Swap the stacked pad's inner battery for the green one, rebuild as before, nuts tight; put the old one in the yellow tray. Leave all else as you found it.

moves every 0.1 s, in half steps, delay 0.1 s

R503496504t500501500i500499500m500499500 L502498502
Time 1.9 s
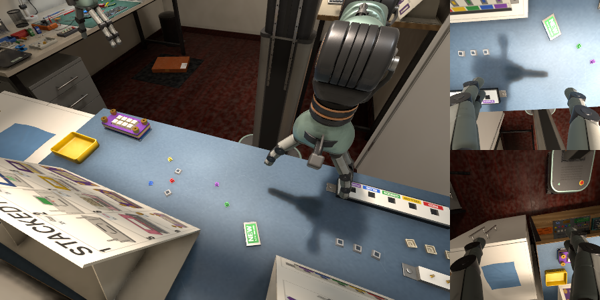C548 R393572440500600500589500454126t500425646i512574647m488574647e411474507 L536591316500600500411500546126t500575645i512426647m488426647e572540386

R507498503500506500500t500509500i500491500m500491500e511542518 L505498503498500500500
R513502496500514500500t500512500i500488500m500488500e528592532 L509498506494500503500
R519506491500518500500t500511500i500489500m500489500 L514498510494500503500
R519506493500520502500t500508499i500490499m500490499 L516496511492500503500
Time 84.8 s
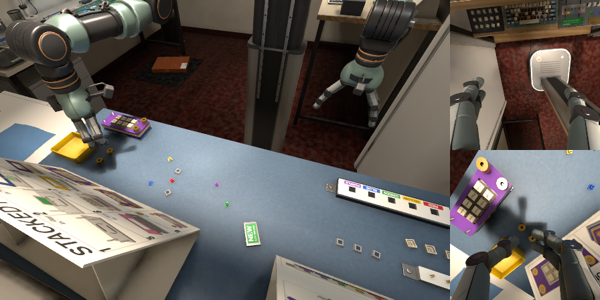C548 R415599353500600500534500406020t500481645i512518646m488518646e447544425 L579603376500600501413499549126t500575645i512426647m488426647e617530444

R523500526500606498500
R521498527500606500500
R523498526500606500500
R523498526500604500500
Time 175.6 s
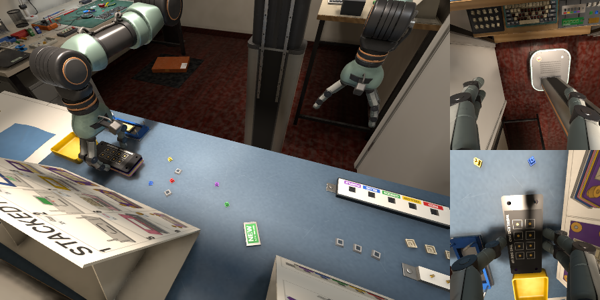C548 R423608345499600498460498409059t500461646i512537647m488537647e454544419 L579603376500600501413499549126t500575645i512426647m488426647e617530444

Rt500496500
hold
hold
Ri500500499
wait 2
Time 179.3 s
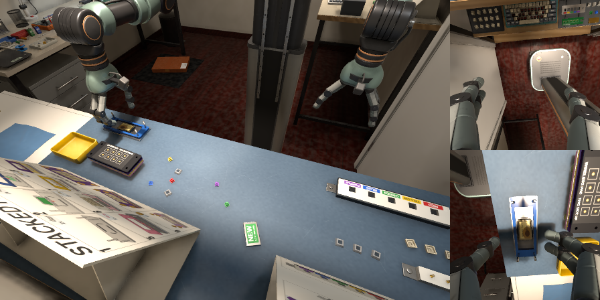C548 R419602379499600499462499407069t500451646i512537638m488537639e446546454 L579602376500600501413499549126t500575645i512426647m488426647e617530444

Rt500509490m500499497
Rt500507492
Rt500504494
Rt500503495
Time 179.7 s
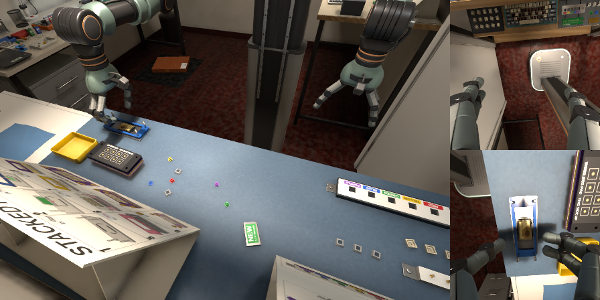C548 R418602379499600499462499407054t500462637i512533633m488533633e445546454 L579602376500600501413499549126t500575645i512426647m488426647e617530444

R502500498t500502499i500499499m500499499
Rt500502502i500497499m500497499
Rt500501499i500500501m500501500
R500498502i500501500m500501500
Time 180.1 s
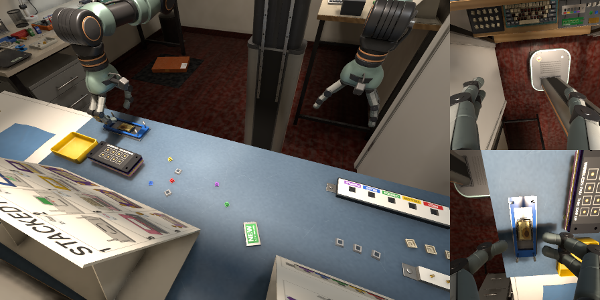C548 R418602379499600499462499407050t500465634i512533632m488532632e446546454 L579603376500600501413499549126t500575645i512426647m488426647e617530444

Rt500500497
Ri500501500
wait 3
R500518502
R500540502
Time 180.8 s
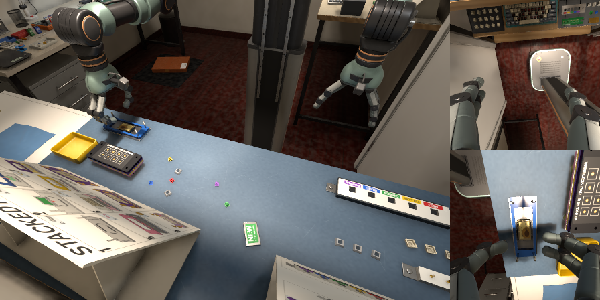C548 R418602379499600499462499407050t500466631i512534632m488533632e446546454 L579603376500600501413499549126t500575645i512426647m488426647e617530444

R502550502500498498500
R500548502
R500538502
R502524500
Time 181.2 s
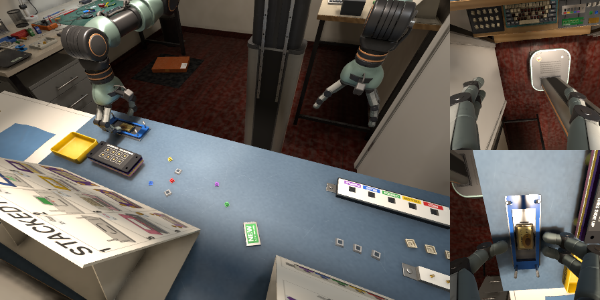C548 R418612379500600499463499407050t500466631i512534632m488533632e448547453 L579602376500600501413499549126t500575645i512426647m488426647e617530444

R502512500
hold
hold
hold
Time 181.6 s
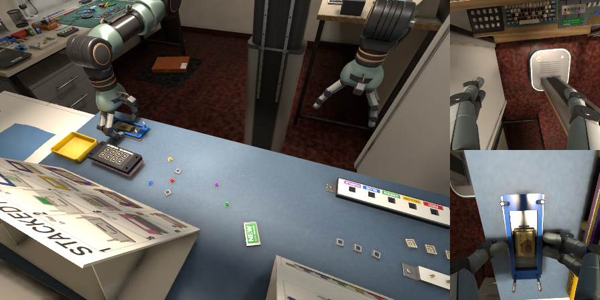C548 R419616379500600499463499407050t500466631i512534632m488533632e449547452 L579603376500600501413499549126t500575645i512426647m488426647e617530444

Rt500505498i500495498m500495498
hold
R500498502m500495499
Rt500499500i500501500m500501500
Rt500501500i500499500m500499500
Rm500499499
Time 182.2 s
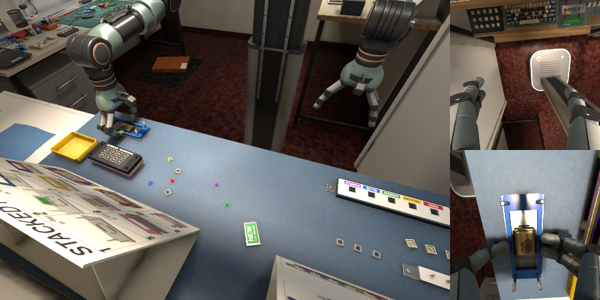C548 R419616379500600499463499407045t500468630i512531631m488530631e449547452 L579603376500600501413499549126t500575645i512426647m488426647e617530444

Rt500502499i500498499m500498499
Rt500504498i500496499m500496499
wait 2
R500498502
R500494500
R500490500
R500488500
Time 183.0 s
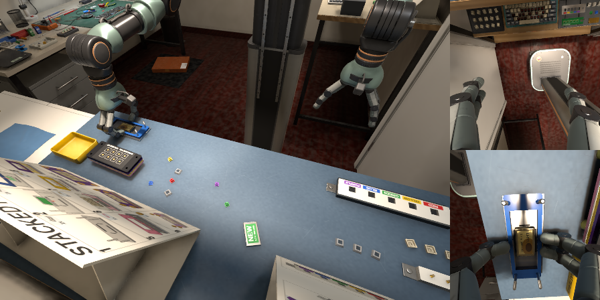C548 R419615379500600499463499407043t500469629i512530631m488529630e449547452 L579603376500600501413499549126t500575645i512426647m488426647e617530444

R500488502t500505499i500495499m500495499
R500488500
R500488500
R500488500
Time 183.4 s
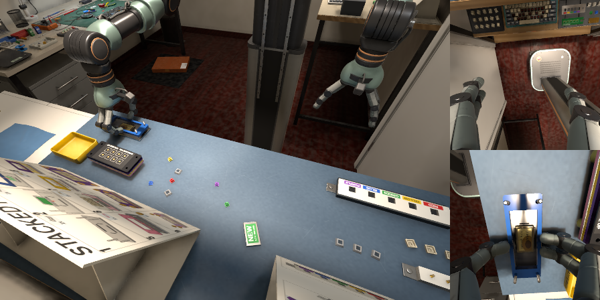C548 R418613379500600499463499407043t500469630i512529631m488529631e448547453 L579603376500600501413499549126t500575645i512426647m488426647e617530444

R500488502
R502488502
R502488502
R500488502
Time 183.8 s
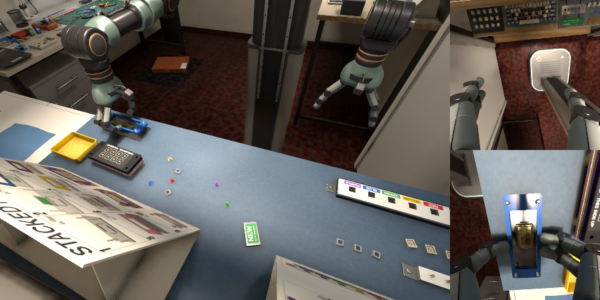C548 R419610379500600499463499407043t500469630i512529631m488529631e448546453 L579602376500600501413499549126t500575645i512426647m488426647e617530444

R500488500
R500488500
R500488502
R500488502
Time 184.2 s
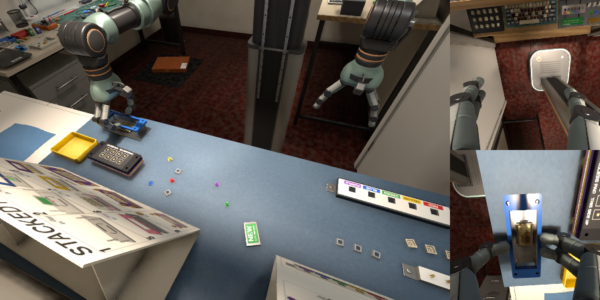C548 R418608379500600499463499407043t500469630i512529631m488529631e447546453 L579603376500600501413499549126t500575645i512426647m488426647e617530444

hold
hold
hold
R502490500
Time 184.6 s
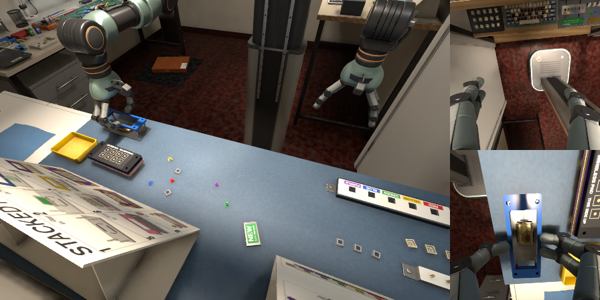C548 R418607379500600499463499407043t500469630i512529631m488529631e447546454 L579603376500600501413499549126t500575645i512426647m488426647e617530444

R502482500
R501480494
R501482484
R504488467500502500500
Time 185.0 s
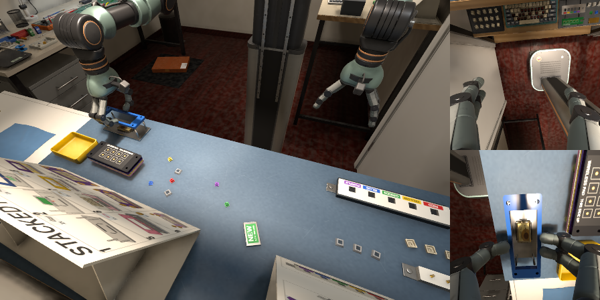C548 R418604378500600499463499407043t500469630i512529631m488529631e446546453 L579602376500600501413499549126t500575645i512426647m488426647e617530444

R505494450
R505498436
R507498424500502500500
R506498418
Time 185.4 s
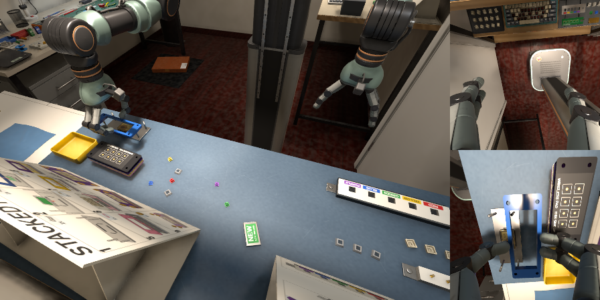C548 R419603366500600499462499408043t500469630i512529631m488529631e449547442 L579602376500600501413499549126t500575645i512426647m488426647e617530444

R506498422500502502500
R507498434
R505500448498502500500
R502506467
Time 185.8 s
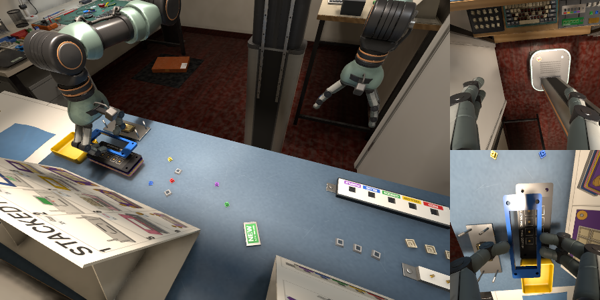C548 R421603349500600500460500408043t500469630i512529631m488529631e452545424 L579603376500600501413499549126t500575645i512426647m488426647e617530444

R501516482
R501522492
R502520500
R500512502
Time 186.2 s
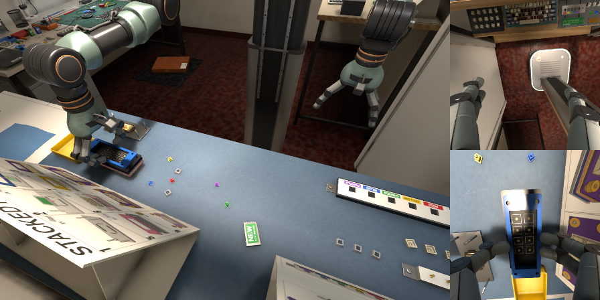C548 R421607345500600499460499408043t500469630i512529631m488529631e453543419 L579603376500600501413499549126t500575645i512426647m488426647e617530444

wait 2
Rt500504498i500497499m500497499
Rt500501500i500499500m500499500
Rt500499500i500501500m500501500
Rt500498500i500502500m500502500
Rt500496501i500504501m500504501
Rt500496502i500504502m500504502
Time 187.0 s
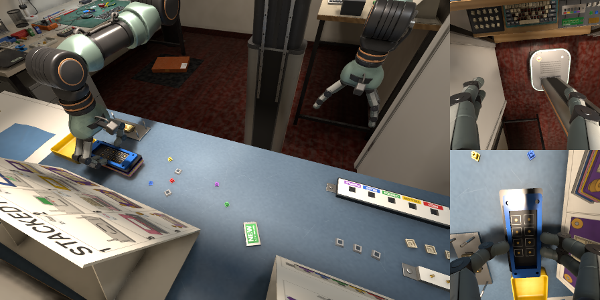C548 R421608346500600499460499408045t500468630i512530631m488530631e453543419 L579603376500600501413499549126t500575645i512426647m488426647e617530444

hold
Rt500499501
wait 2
R502488502
R500478502
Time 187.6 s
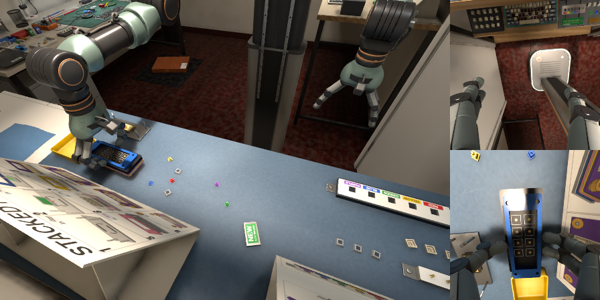C548 R421608346500600499460499408051t500465632i512533633m488533633e453543419 L579603376500600501413499549126t500575645i512426647m488426647e617530444

R500474512t500501500
R499476527
R498486547502498500500
R495494566
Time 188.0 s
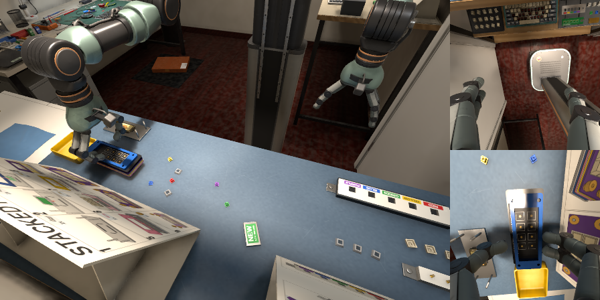C548 R421604348500600499460499408050t500466632i512533633m488533633e453544422 L579603376500600501413499549126t500575645i512426647m488426647e617530444

R494498590
R492498603500498500500
R495500596
R496500578502498500500
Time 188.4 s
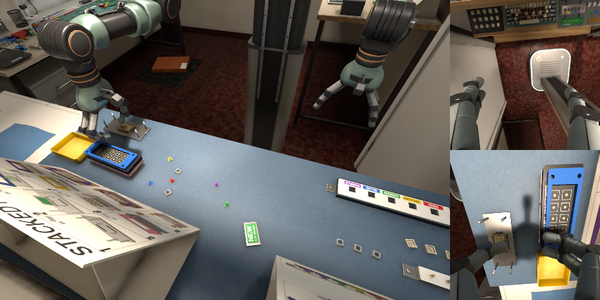C548 R419603366500600499461499408050t500466632i512533633m488533633e450547440 L579603376500600501413499549126t500575645i512426647m488426647e617530444

R497508553502498500500
R499516531
R500520512
R499518504
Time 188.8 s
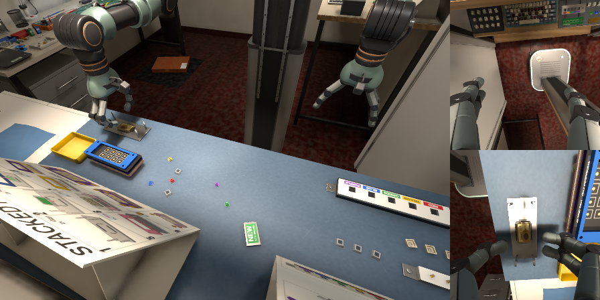C548 R419605378500600500463500407050t500466632i512533633m488533633e447546453 L579602377500600501413499549126t500575645i512426647m488426647e617530444

R500510502
hold
hold
Rt500504498i500495498m500495498
hold
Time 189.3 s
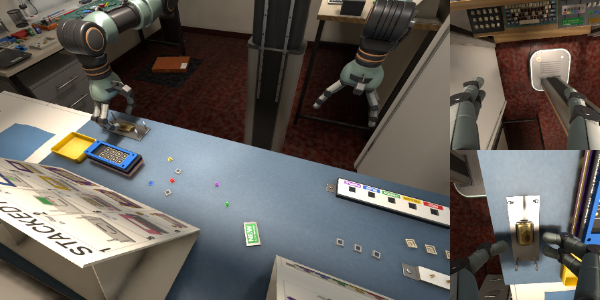C548 R418607379500600500462500407050t500466632i512533633m488533633e447546453 L579602376500600501413499549126t500575645i512426647m488426647e617530444

hold
Rt500502499i500497499m500497499
Rt500502500
Rt500502500
hold
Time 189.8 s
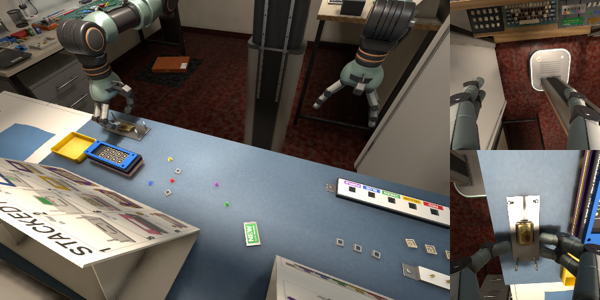C548 R418607379500600500462500407039t500471630i512528631m488528630e447546453 L579603376500600501413499549126t500575645i512426647m488426647e617530444

hold
R502520500
R502540500
R500538500
R500528500
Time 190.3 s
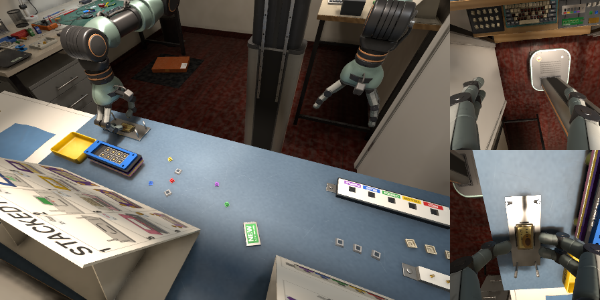C548 R419612379500600500462500407039t500472630i512528631m488527630e448547452 L579603376500600501413499549126t500575645i512426647m488426647e617530444

hold
R500502502
hold
hold
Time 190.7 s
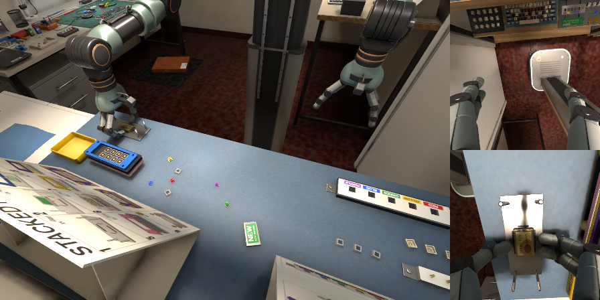C548 R418616379500600500462500407039t500472630i512527631m488527630e449547451 L579603376500600501413499549126t500575645i512426647m488426647e617530444

Rt500503500i500496500m500496500
Rt500504500i500495500m500495500
Ri500495500m500495500
Rt500503499i500495500m500495500
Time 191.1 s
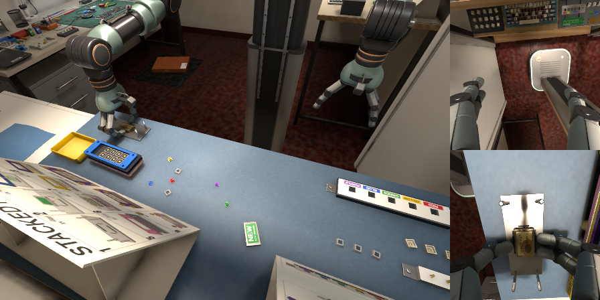C548 R418616379500600500462500407032t500474630i512524630m488524630e449547451 L579603376500600501413499549126t500575645i512426647m488426647e617530444

Ri500495500m500495500
Rt500503500i500495500m500495500
Rt500503500i500495500m500495500
Rt500504500i500501500m500501500
